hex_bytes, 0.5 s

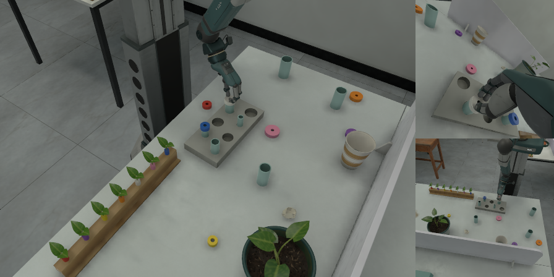R 81 837 909, 1 100 0, 58 0 -82, 12, tips 15 34 124, 24 60 125, 6 62 124. Base. Camera 938, 0 76 65, 100 0 0

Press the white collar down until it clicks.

7FF801894800800800E598037DA80E8018187FE800800800800800800
